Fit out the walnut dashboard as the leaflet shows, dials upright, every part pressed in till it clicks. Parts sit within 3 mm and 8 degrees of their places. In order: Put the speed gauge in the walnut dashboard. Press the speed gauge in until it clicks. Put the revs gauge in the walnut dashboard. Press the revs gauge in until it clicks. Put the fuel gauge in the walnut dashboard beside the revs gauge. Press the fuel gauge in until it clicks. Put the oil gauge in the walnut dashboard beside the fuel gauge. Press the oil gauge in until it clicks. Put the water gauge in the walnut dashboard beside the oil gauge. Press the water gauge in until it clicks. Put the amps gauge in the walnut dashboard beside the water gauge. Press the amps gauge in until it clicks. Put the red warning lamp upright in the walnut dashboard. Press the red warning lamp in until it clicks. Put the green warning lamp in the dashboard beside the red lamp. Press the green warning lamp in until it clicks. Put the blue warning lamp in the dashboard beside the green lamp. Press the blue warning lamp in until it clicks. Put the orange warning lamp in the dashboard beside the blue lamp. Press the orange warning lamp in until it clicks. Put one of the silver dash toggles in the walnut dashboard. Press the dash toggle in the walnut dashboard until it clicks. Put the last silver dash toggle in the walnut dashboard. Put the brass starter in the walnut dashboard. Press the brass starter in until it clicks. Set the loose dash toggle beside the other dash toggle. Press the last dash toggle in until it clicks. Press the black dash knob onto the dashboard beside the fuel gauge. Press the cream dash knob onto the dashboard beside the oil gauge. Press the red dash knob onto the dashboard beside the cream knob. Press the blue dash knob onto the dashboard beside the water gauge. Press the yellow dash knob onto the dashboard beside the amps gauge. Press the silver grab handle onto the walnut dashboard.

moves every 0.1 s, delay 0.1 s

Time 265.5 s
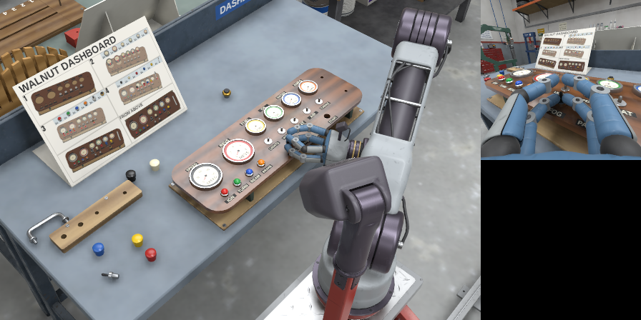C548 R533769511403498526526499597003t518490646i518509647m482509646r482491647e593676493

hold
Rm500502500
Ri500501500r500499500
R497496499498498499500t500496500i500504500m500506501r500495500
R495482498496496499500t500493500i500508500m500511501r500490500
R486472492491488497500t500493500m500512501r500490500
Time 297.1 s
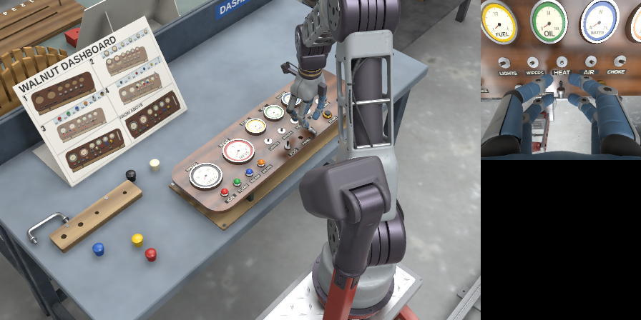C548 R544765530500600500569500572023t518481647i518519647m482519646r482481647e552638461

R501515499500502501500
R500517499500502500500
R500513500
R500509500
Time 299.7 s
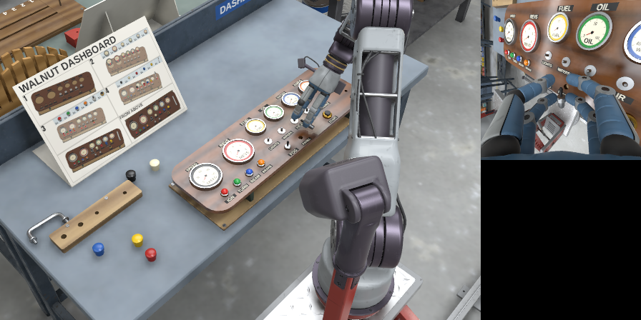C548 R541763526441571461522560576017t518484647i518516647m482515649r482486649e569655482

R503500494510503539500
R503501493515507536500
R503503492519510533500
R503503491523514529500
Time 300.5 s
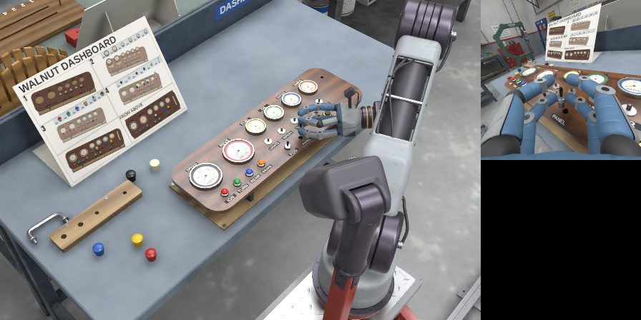C548 R542764521401508514515511598017t518484647i518516647m482515649r482486649e593669487

R499504495513511506500
R499503498507506503500
R500502499
R500500499
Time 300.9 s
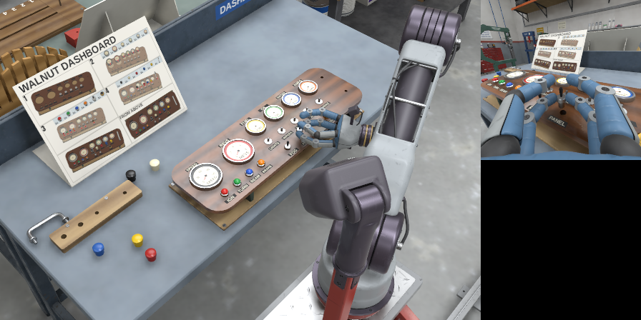C548 R542765520403500526526500597017t518484647i518516647m482515649r482486649e596672489

hold
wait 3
R502503501
R504505501
R503505501501500500500
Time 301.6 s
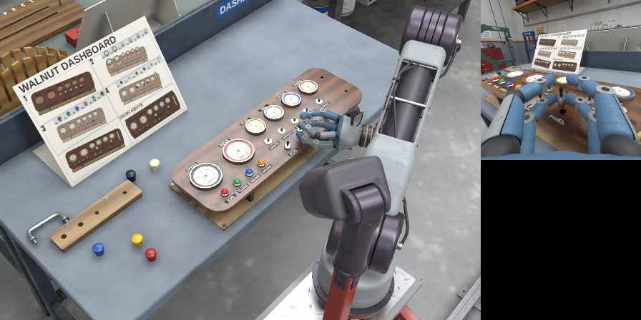C548 R543766520403500525525500597017t518484647i518516647m482515649r482486649e596673489

R501504501
R500505500
R500505500
R500505500
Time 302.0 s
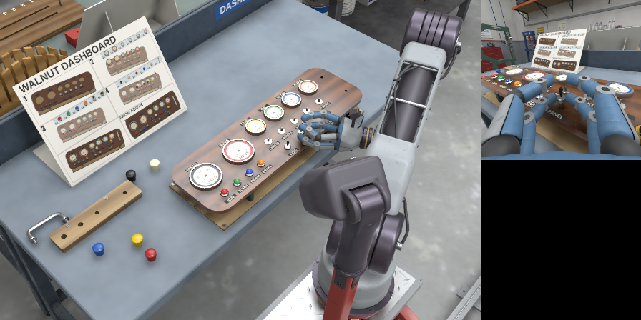C548 R543768520403500525525499597017t518484647i518516647m482515649r482486649e597675490

R500504500
R500504500
R500504500
hold
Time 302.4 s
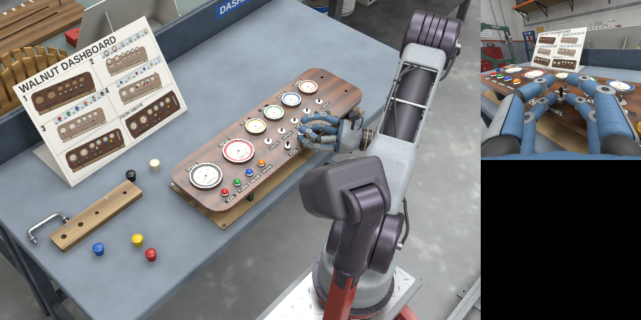C548 R543770520403500525525499597017t518484647i518516647m482515649r482486649e597677491

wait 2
R500499500m500492498r500508498
Rm500499500r500501500
R500498500t500499500i500501500m500501500r500499500
hold
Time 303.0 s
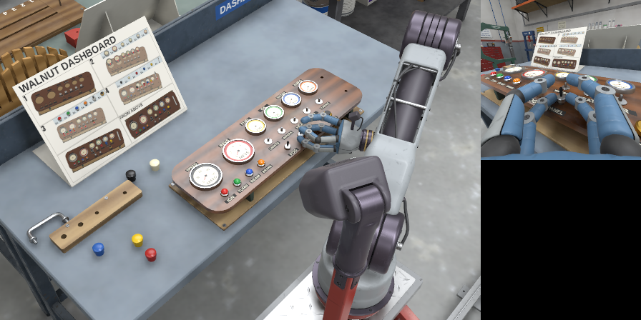C548 R543770520403500525525499597017t518484647i518516647m482516649r482485649e597677491

R500499500t500498500i500502500m500501499r500499499
Rt500498500i500502500
Rt500496500i500504500m500504499r500497499
Rt500498500i500502500m500503500r500497500
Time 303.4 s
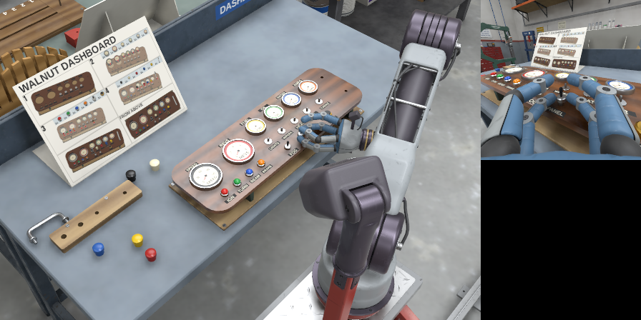C548 R543769520403500525525499597021t518482647i518518647m482517648r482484649e597676491

Rt500501500i500499500m500498499r500502499
R499498500t500506500i500494500m500491499r500508499
R498496500
R499495501t500506500i500494500r500506499
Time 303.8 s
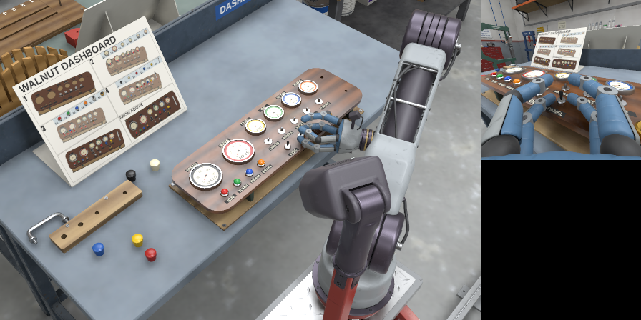C548 R543769520403500525525499597018t518484647i518517647m482514648r482486648e597676491

R500496501t500506500i500494500m500497499
R500498500t500504499i500494498m500494498r500506498
R500501500t500509496i500486494m500485493r500515493
R500503500t500501500i500499500m500499500r500500499
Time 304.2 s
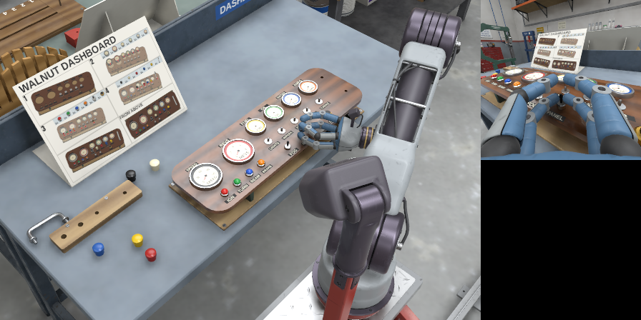C548 R543767521403500525525499597004t518490646i518510646m482509647r482491647e596675490

R500505500r500499500
R500505500m500501500
R500504500
R500505500
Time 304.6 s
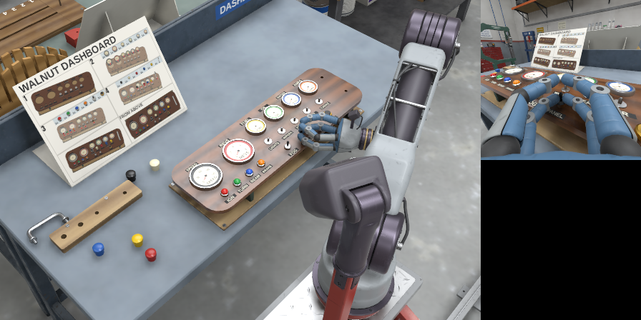C548 R543769521403499525525499597003t518491647i518509646m482510647r482490647e597676491

R500506500
Rr500501500
hold
hold
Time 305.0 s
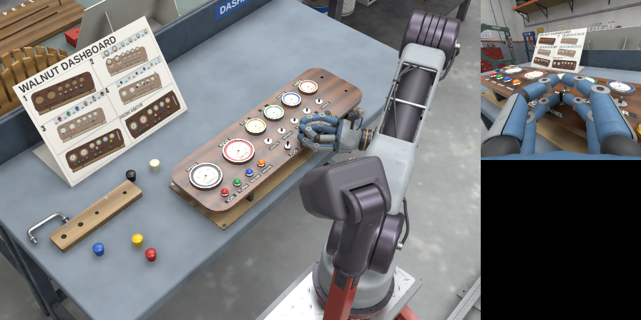C548 R543769521403499525525499597003t518490647i518509647m482510647r482490647e597677491

R500502500t500498500i500502500m500502500r500499500
R500500500t500494500i500506500m500506500r500495500
R500499500t500493500i500507500m500509500r500492500
R500499500m500509500r500491500
R500497500m500504500
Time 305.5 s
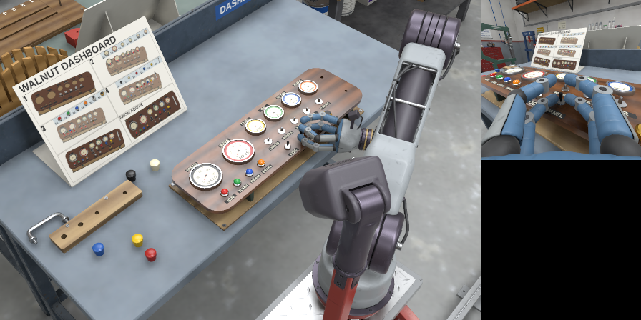C548 R543769521403500525525499597015t518484647i518515647m482516647r482485647e597676491

R500496500m500499500r500499500
Rm500498500
hold
Rr500501500
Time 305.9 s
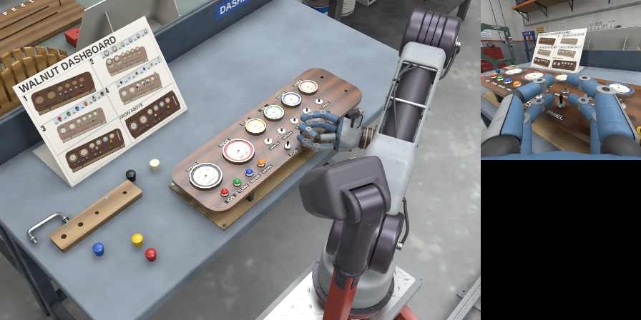C548 R543768521403500525525499597018t518483647i518517647m482517647r482482647e596675490

hold
R499498500500499499500t500498500i500502500m500502500r500499500
R495490499500496498500t500495500i500505500m500505500r500495500
R488482499500491497500t500492500i500509500m500508500r500492500
R473480498500481493500t500492500i500508500m500508500r500492500
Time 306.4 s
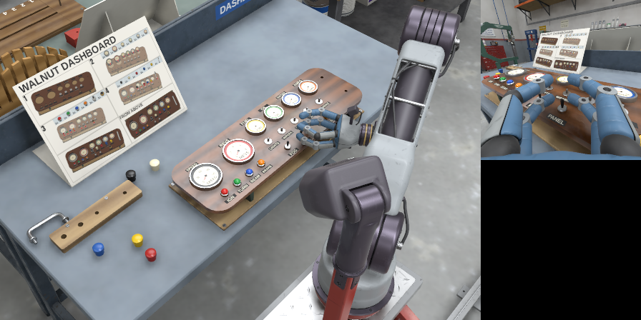C548 R540764520402502519519498598027t518478647i518521647m482521647r482479647e593670489

R458482496501471488500t500495500
R449488496503467485500
R447494496504466483500
R445498496506466482500
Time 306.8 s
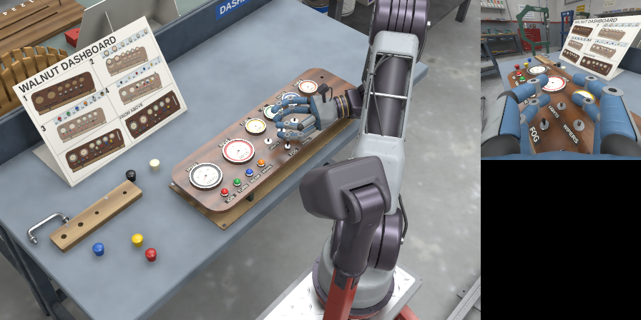C548 R520759517407524473472496596037t518474647i518526647m482526647r482474647e571662488

R443500496509466482500
R441502495512467483500
R440504495514469483500
R439505494516470483500
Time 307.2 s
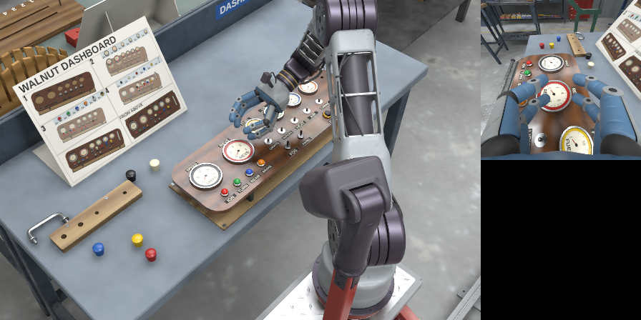C548 R495760514439553441428496570037t518474647i518526647m482527647r482473647e544660486

R437507493519470484500
R436508492521471487500
R436508491522473489500
R437509490524474491500
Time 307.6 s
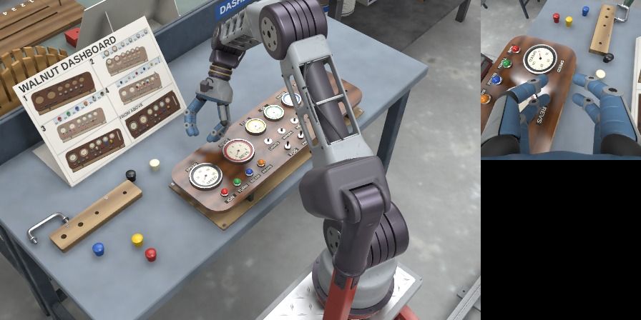C548 R468764511480580443405499532037t518474647i518526647m482527647r482473647e518662478

R438511489526474494500
R438513488526475497500
R440516487526477500500
R444519487525478502500
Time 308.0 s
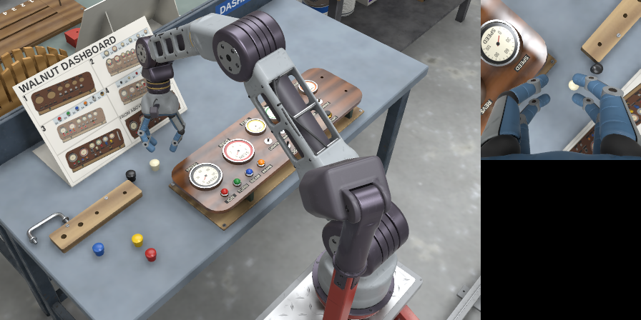C548 R442770507502597475400500494037t518474647i518526647m482527647r482473647e499663465

R450521487522480504500
R465521491516486504500
R482518495509493503500
R493511498504497502500
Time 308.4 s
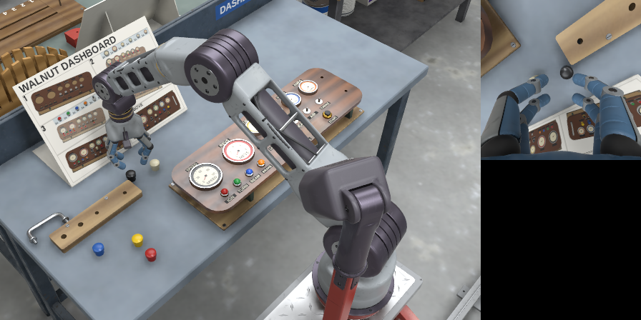C548 R426779503501600499404500473037t518474647i518526647m482527647r482473647e490666457

R498505499
hold
hold
hold
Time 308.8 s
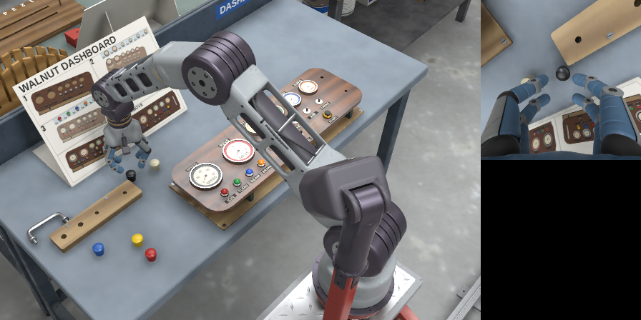C548 R425780503500600500404500472037t518474647i518526647m482527647r482473647e489666456

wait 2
R499505499t500504500i500496500m500497500r500504500
R497509499t500505500i500495500m500495500r500505500
R497511499499501499500t500505500i500495500m500495500r500505500
R498510499t500505500i500495500m500495500r500505500
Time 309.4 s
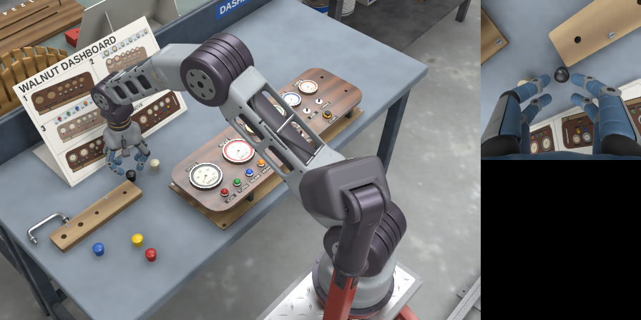C548 R424783503500600500404500473029t518478647i518522647m482523647r482478647e488668457

R499510499t500505500i500495500m500495500r500505500
R500507499t500505500i500495500m500495500r500505500
R500505500t500501500i500499500m500495500r500505500
R500505500m500495500r500505500
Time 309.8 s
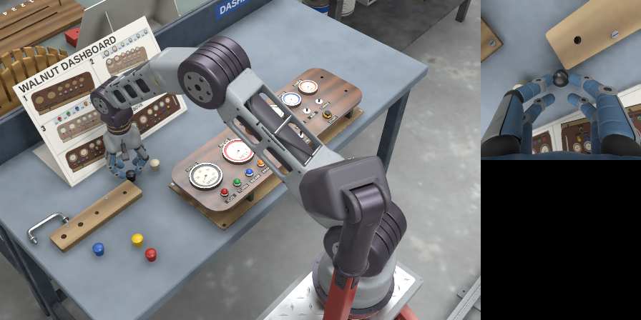C548 R424786502501600499404500473023t518481647i518520647m482517647r482483647e487670458

Rt500500499m500495500r500505500
R500502500m500495500r500505500
Rm500495500r500505500
Rm500495500r500505500
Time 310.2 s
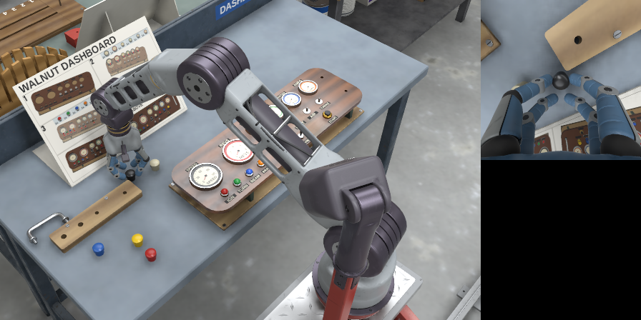C548 R424787502501600499404500473024t518480646i518520647m482512647r482489647e486671458

Rm500495500r500506500
Rm500495500r500506500
Rt500504499i500493498m500495498r500506498
Rt500511496i500482493m500485492r500515492
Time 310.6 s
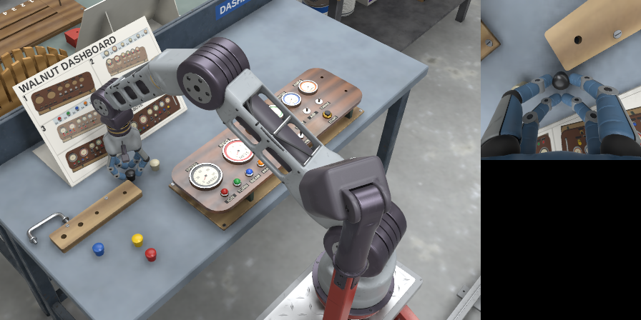C548 R424787502501600499404500473024t518481646i518520647m482507647r482494647e486671458

Rt500514495i500478491m500481489r500518489
Rt500514494r500518489
Rt500516494i500479491m500481489r500519489
Ri500478491m500480489
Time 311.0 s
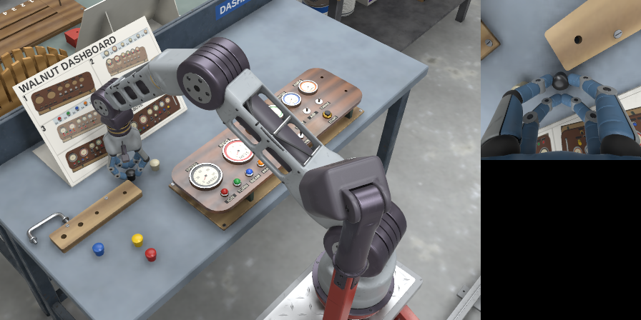C548 R424787503501600500404500473020t518482646i518518646m482506645r482495646e486671458

Ri500477491r500520489
Rt500516493i500476490m500479488r500521488
R501498502t500517493i500475489m500478488r500522487
R502494504
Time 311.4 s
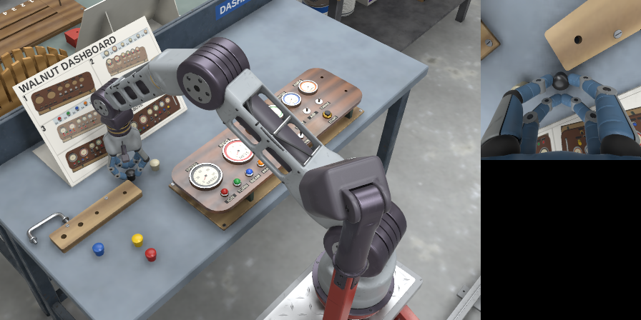C548 R424787503501600500404500473020t518482646i518518646m482506645r482495646e487670458

R505486504t500518492i500474488m500477487r500523486
R510478503500502500500
R525471505500506500500t500519492i500473488m500476486r500524486
R541470507500509500500i500472487m500475485r500525485
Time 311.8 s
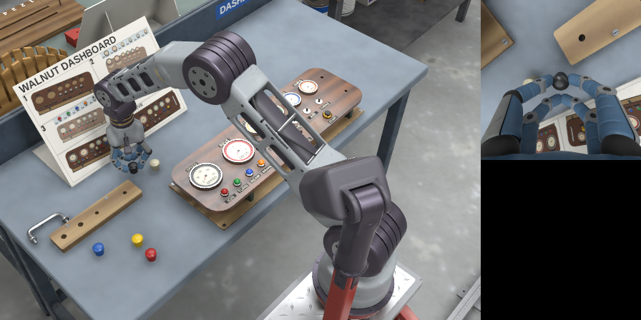C548 R430778505500600500403500477020t518482646i518518646m482506645r482495645e492664457

R552472510500511500500
R556478511500512499500t500520491i500471486m500474484r500526484
R559482511500512499500t500521491i500469485m500472483r500528483
R560485511500512499500t500524489i500466482m500470480r500530480
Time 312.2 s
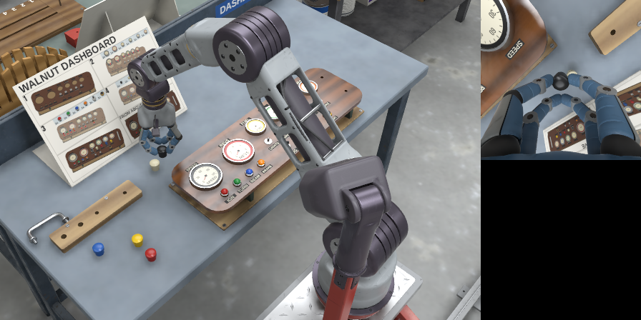C548 R454768509500600500400500494020t518482646i518518646m482505645r482496645e508650456

R560488511500513500500i500465481m500469479r500531479
R560491511499513500500
R561492510499513499500m500469480
R561493511500513499500
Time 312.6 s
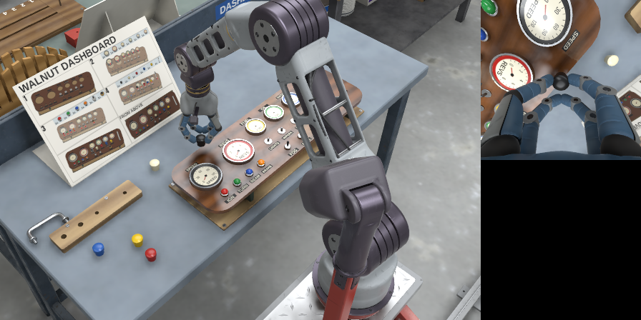C548 R480764514500600499401500514019t518483646i518518646m482505645r482496645e523641455

R561495511500513499500
R561497511500513499500
R558500510500513499500
R554502509500512499500
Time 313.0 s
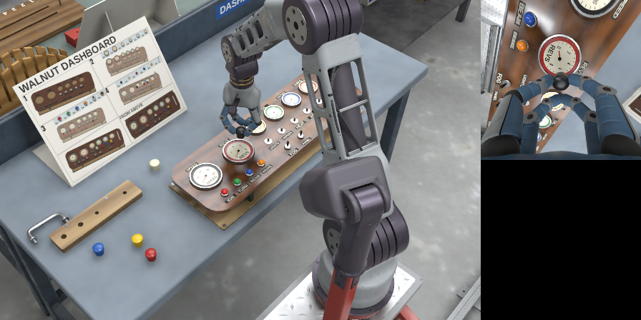C548 R507762518500600499406500533019t518483646i518518646m482505645r482496645e536637455

R540505507500509499500
R525506504500506499500
R512505502
R505502500
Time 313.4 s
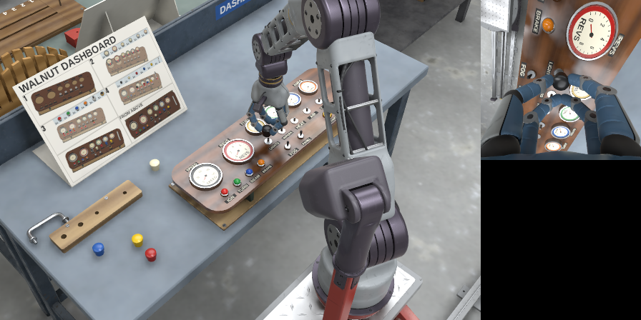C548 R519764520500600499409501542019t518483646i518518646m482505645r482496645e541637456

R501501500
hold
hold
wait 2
R500502500
